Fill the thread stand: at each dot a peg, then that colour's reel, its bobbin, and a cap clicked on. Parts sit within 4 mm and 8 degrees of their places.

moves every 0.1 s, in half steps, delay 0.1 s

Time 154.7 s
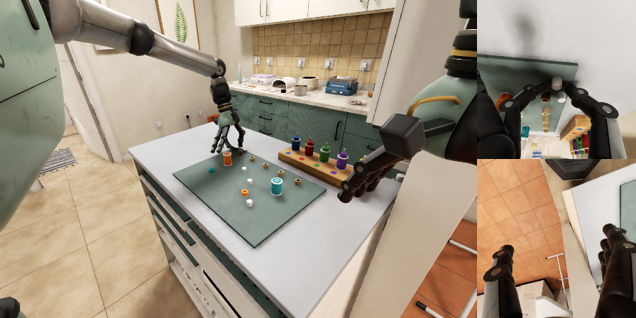C529 R548545290500600500456500590126t500425645i523574647m500574647r477574647e547447221 L493599453522594473575501566021t500520645i523397629m500481647r477398630e425495430

L499502497t500495500m500505500
Lt500495500m500505500
Lt500495500m500505500
Lt500498499m500503498r500500499
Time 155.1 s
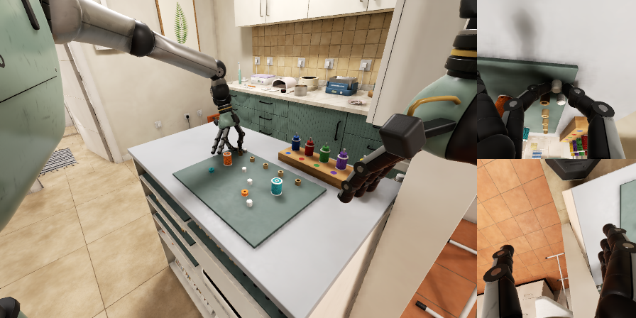C529 R548545290500600500456500590126t500425645i523574647m500574647r477574647e547447221 L493600453522594473575501566013t500516645i523397629m500485647r477398630e425496430

Lt500495498i500502502m500508496r500501501
L498498496t500492496i500506505m500513494r500505504
L498484496i500506505r500506505
L502468497t500493497i500506505m500511496r500507506
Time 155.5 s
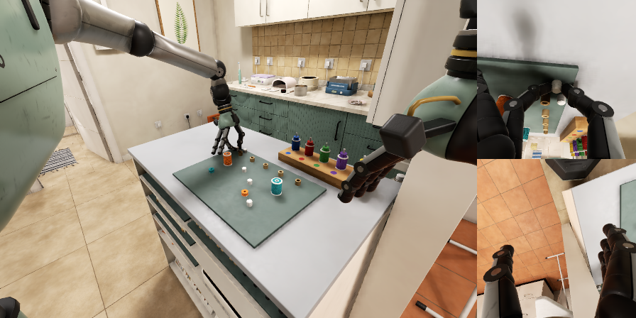C529 R548545290500600500456500590126t500425645i523574647m500574647r477574647e547447221 L492600453522594473575501566011t500515645i523401632m500487646r477402633e425495430

L521454491t500496499i500506505m500507498r500506505e511476501
L541448484500498500500t500497499i500506505m500505498r500503502
L566450478500488500500i500503502m500506498r500500499
L585454472499476502500i500500499
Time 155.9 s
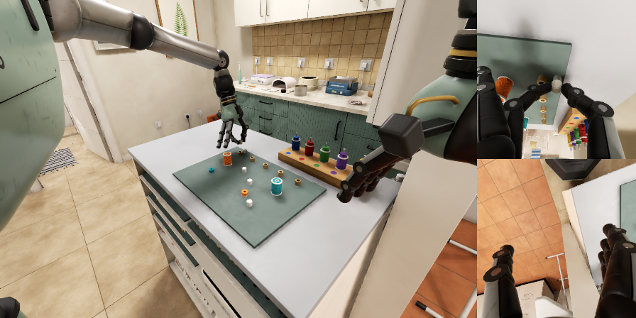C529 R548545290500600500456500590126t500425645i523574647m500574647r477574647e547447221 L499590452523594474574501568012t500515645i523407637m500486646r477409639e426491430

L593456470499470502500i500498499r500496497
L596460470500468500500i500502501m500507498
L593462470500468500500t500496498i500505503m500508497r500496497
L593460470498468499500t500495498m500509497r500498498
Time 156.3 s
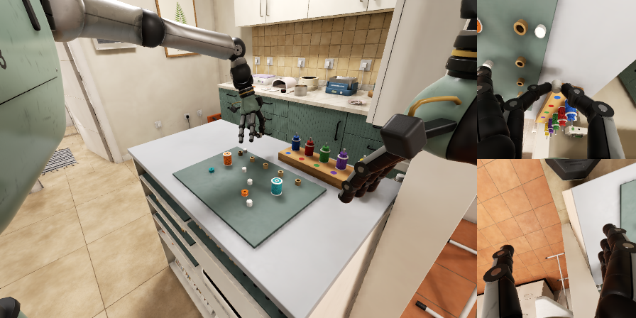C529 R548545290500600500456500590126t500425645i523574647m500574647r477574647e547447221 L519582446527594479557502582012t500515645i523408638m500486646r477410639e434490429

L596460470498468499500i500505503m500508497
L590464471500470500500i500506503m500509497r500498499
L582470473500478500500t500497499i500504502m500506498
L571476476500484500500i500501501r500495497
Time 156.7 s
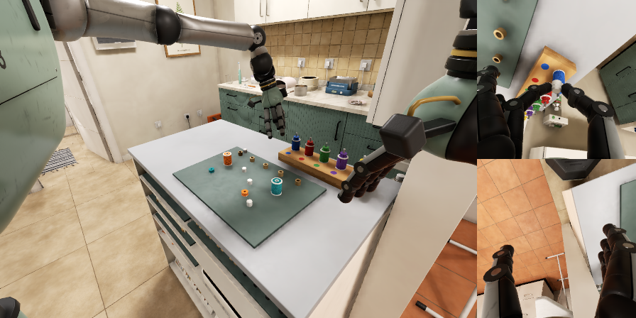C529 R548545290500600500456500590126t500425645i523574647m500574647r477574647e547447221 L537575441531594485539502592011t500515644i523414641m500486646r477412641e448489425

L549488482i500498499r500495497
L530496487i500497499
L512500495i500498499r500498498
hold
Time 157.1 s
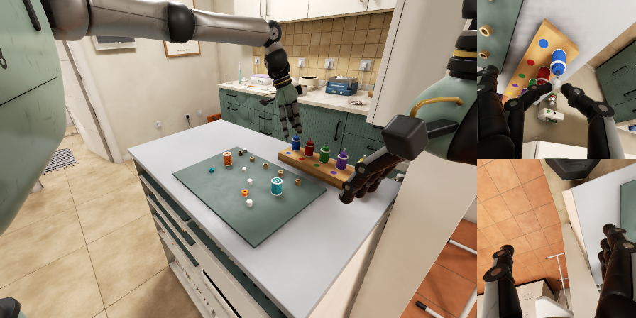C529 R548545290500600500456500590126t500425645i523574647m500574647r477574647e547447221 L550573437532594487532503595012t500516645i523413641m500486646r477408638e458489420

hold
hold
hold
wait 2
L497500498
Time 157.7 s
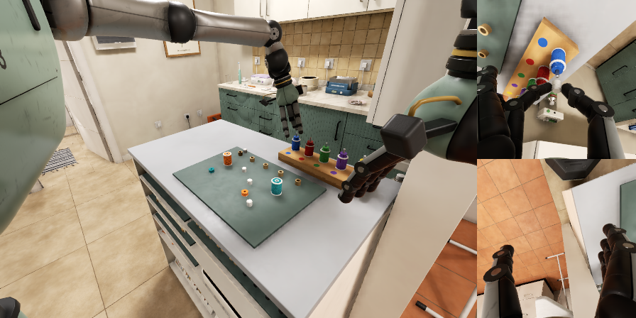C529 R548545290500600500456500590126t500425645i523574647m500574647r477574647e547447221 L550573437532594487532502595012t500516645i523413641m500486646r477411640e459489420

hold
L497498498
hold
hold
L498506496499500502500
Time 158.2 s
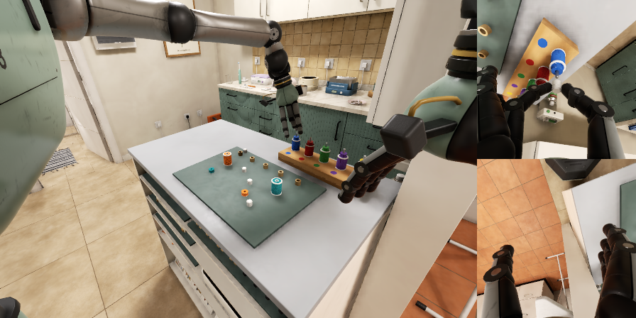C529 R548545290500600500456500590126t500425645i523574647m500574647r477574647e547447221 L550573437532594487532503595012t500516645i523413641m500486646r477411640e459489420

L499514497
L499516497
L500514496
L498512496
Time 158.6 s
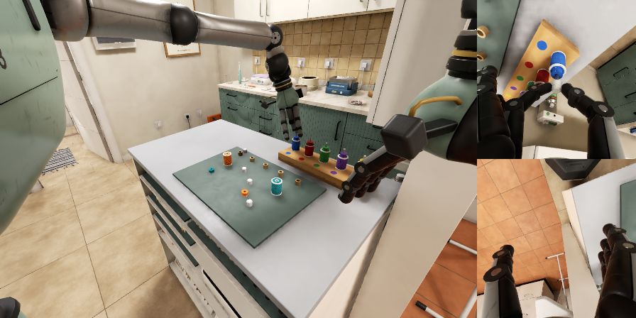C529 R548545290500600500456500590126t500425645i523574647m500574647r477574647e547447221 L550576437531594486532503595012t500516645i523413641m500486646r477411640e461490419

L497510498t500497499i500499499m500504498r500496497
L497506498t500499500i500499500m500501500r500498499
Lt500501500i500500501m500499500r500499500
Li500501501
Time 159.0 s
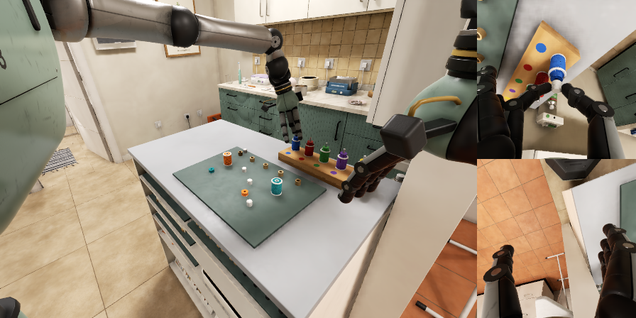C529 R548545290500600500456500590126t500425645i523574647m500574647r477574647e547447221 L550578437531594486532503595013t500516645i523411640m500485647r477411640e461491418

Lt500501500i500501500m500499500
Lt500502500i500501500
Lt500504500m500497500
L497498498t500505500i500495496m500495500r500494496
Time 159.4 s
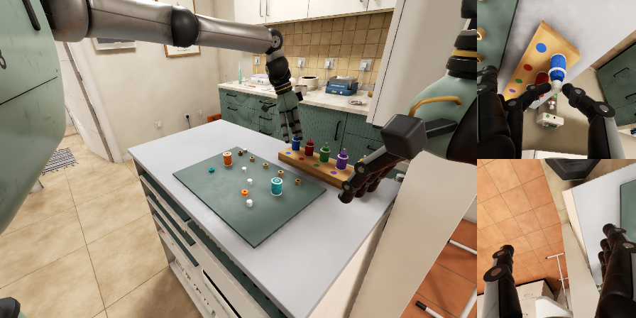C529 R548545290500600500456500590126t500425645i523574647m500574647r477574647e547447221 L550578437531594486532503595016t500518645i523413641m500484647r477412641e461491418

Li500490493r500490493
Lt500503500i500488491r500493495
Li500490493r500495496
L498488496i500493495m500499500r500496496
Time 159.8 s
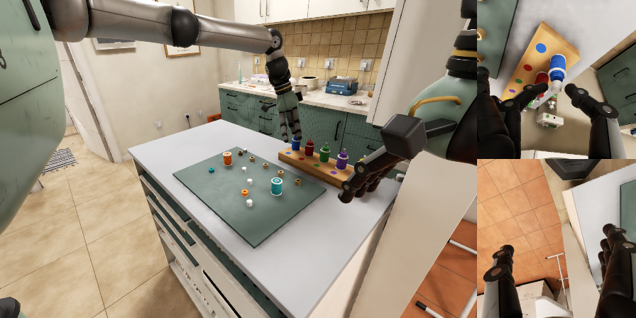C529 R548545290500600500456500590126t500425645i523574647m500574647r477574647e547447221 L550578437531594486532503595024t500522645i523405635m500480647r477406636e461491418

L498476496i500496497
L495474488r500495496
L492478477i500499499r500495496
L489486471
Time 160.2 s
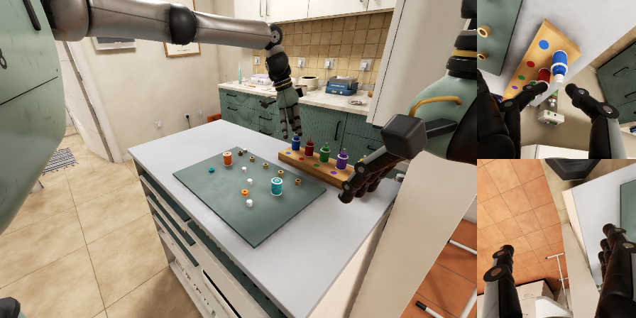C529 R548545290500600500456500590126t500425645i523574647m500574647r477574647e547447221 L550575436531594486532503595026t500522645i523398630m500479647r477405636e460490419

L488494472r500496496
L490500481r500496496
L496502491
L499504497
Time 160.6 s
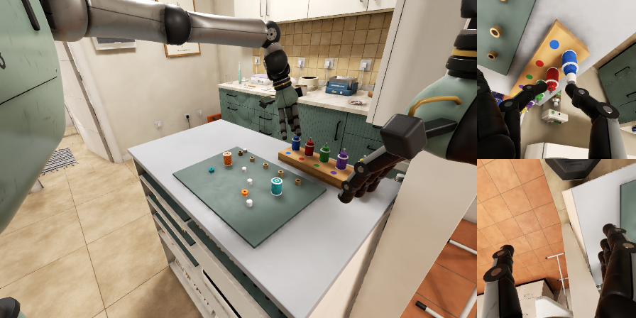C529 R548545290500600500456500590126t500425645i523574647m500574647r477574647e547447221 L548573431531594486532503595026t500522645i523399630m500479647r477399631e456490421

L499504497
L498502496
hold
L497502498
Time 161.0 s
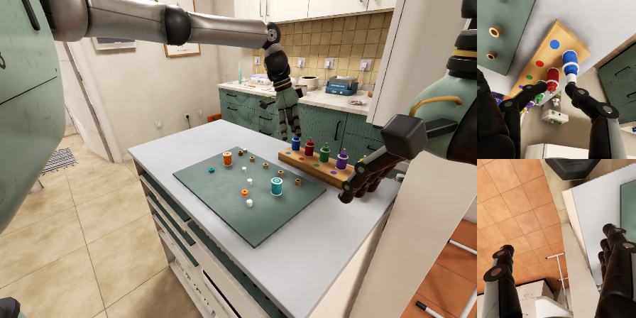C529 R548545290500600500456500590126t500425645i523574647m500574647r477574647e547447221 L548574431531594486532503595025t500522645i523399630m500479647r477398629e456490421

hold
Lt500501501
L498496499
L498488499t500502501
L500488507
L502494517t500500499
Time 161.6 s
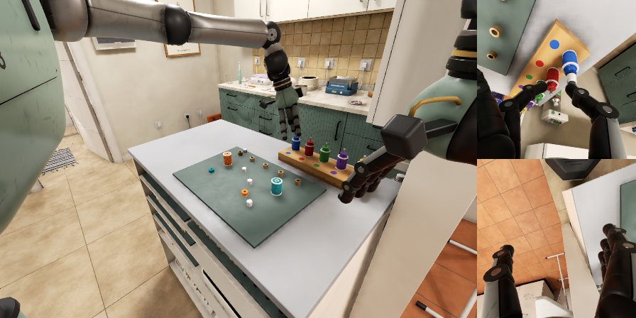C529 R548545290500600500456500590126t500425645i523574647m500574647r477574647e547447221 L548573431531594486532503595026t500523645i523399630m500479647r477398629e456490421

L503510523
L505520524t500498500m500501500
L504524514t500495500m500505500
L500520504
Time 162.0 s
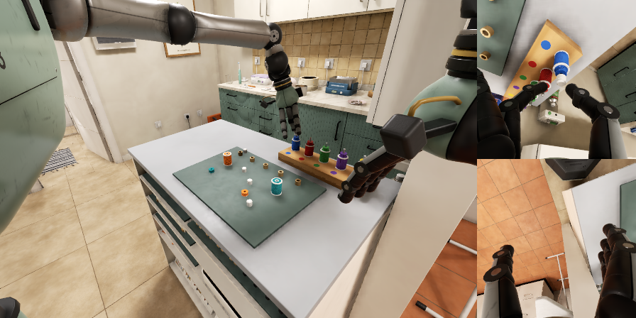C529 R548545290500600500456500590126t500425645i523574647m500574647r477574647e547447221 L549574435531594486532503595026t500523645i523399630m500479647r477398629e460490419

L498512499t500495500m500505500
Lt500495500m500505500
L498498496t500495500m500505500
L498500496t500495500m500506500
